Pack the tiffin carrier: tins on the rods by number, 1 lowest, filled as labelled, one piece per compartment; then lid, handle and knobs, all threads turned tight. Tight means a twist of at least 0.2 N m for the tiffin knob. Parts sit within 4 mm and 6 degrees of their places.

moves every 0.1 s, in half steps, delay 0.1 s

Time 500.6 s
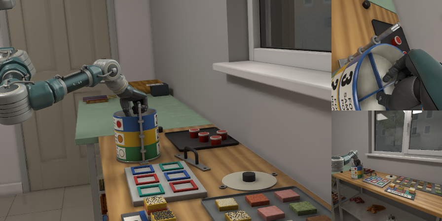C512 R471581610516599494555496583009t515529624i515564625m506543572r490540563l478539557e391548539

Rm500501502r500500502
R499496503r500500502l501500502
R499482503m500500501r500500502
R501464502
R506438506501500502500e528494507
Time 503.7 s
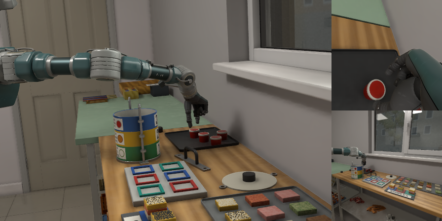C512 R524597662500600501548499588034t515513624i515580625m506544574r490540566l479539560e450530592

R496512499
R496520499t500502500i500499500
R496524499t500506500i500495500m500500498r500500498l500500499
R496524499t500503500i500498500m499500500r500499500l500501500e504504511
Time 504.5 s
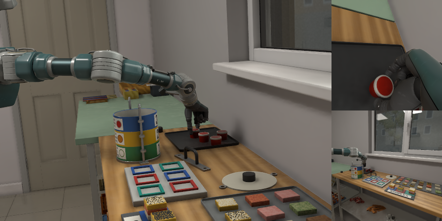C512 R524604662500600501548499588028t515517625i515577625m506543574r490540566l479539559e451532594

hold
Rt500506500i501495500
Rt500505500
Rt500505500i500494500
Rt500501500i500499500
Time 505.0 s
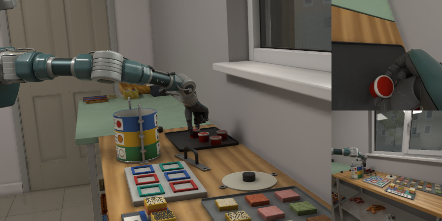C512 R524605662500600501548499588024t515520625i515574626m506543574r490540566l479539560e451532594

Rt500505499i500495499m500500499r500500499l500500498
Rm500500497r500500497
Rl501500497
Rt500505499m500500497r500500497
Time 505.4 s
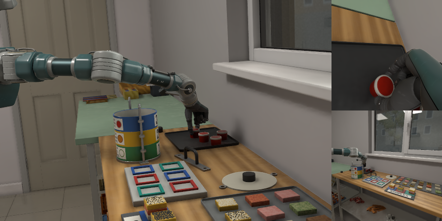C512 R524605662500600501548499588022t515521624i515573625m506543573r490540565l478539559e451532594

Rm500500497l501501498
Rr500501498l500501498
hold
hold
hold
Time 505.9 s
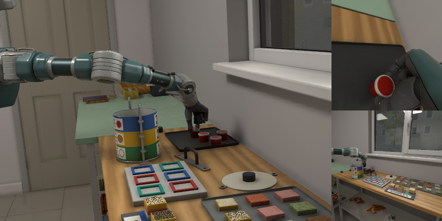C512 R524604662500600501548499588022t515522624i515573625m506543569r490541561l479540555e451532593

R496496499
hold
R494496500
hold
R496496499
R496494499
R496478499
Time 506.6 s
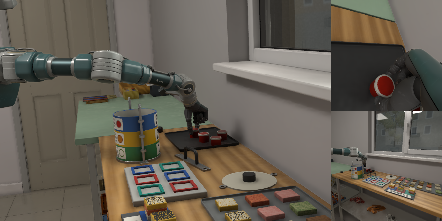C512 R523604662500600501548499588022t515522624i515573625m506543569r490541561l479540555e451532593

R496456499
R494426494
R486406486
R475398473
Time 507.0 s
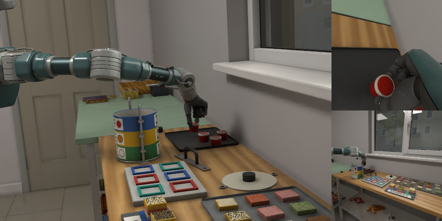C512 R523596662500600501548499588022t515522624i515573625m506543569r490541561l479540555e450529590

R464400460
R453412445
R444426433500500500500
R438442422
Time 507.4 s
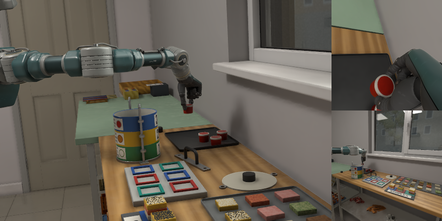C512 R517576654500600501548499588022t515522624i515573625m506543569r490541561l479540555e444526578

R434452417500500500500
R431458414
R429460415e437534436
R429462415e437538444
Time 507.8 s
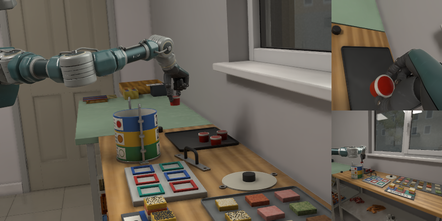C512 R504565636501600501548499588022t515522624i515573625m506543569r490541561l479540555e432530561

R430462417e435538449
R432462416e435534455
R432468416500500500500e435532460
R436492423e435536466
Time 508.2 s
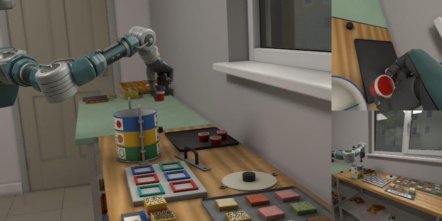C512 R490558618501600501548498588022t515522624i515573625m506543569r490541561l479540555e418538550

R447518434
R467534461499500503500
R486536484
R496524499
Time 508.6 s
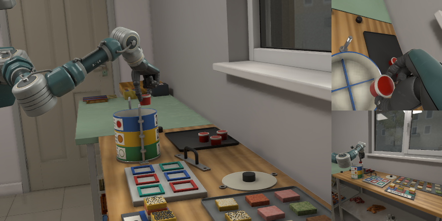C512 R479561604501600501549498587022t515522624i515573625m506543569r490541561l479540555e405544543

hold
R499500503
hold
hold
hold
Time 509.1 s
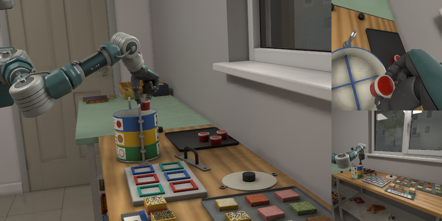C512 R479563604501600501549499587022t515522624i515573625m506543569r490541561l479540555e404544543

hold
R501500502
hold
R499500503
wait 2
R497514503
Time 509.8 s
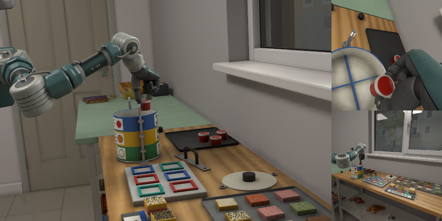C512 R480563604501600501548499587022t515522624i515573625m506543569r490541561l479540555e404544543

R496528506500502500500
R497540503
R499544503
R498544501e491512499
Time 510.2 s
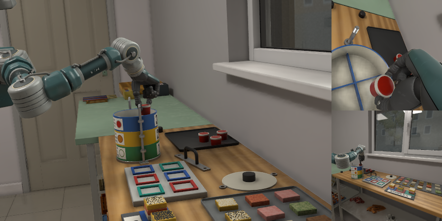C512 R479570605501600501549499587022t515522624i515573625m506543569r490541561l479540555e402545542

R498538501
R499526503
R499518503t500503500
Rt500501500i500499500
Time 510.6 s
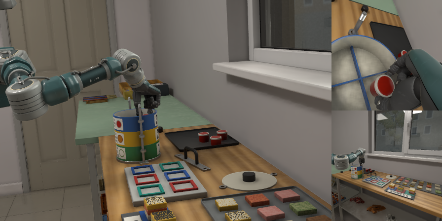C512 R479576605501600501549499587022t515522624i515573625m506543569r490541561l479540555e401546542

Rt500499500i500501500
Rt500499500i500502500
Rt500498500i500502500
Rt500498500i500502500
Rt500497500i500503500
Rt500497500m500500502r500500502l500500502
Rm500500504l500499502
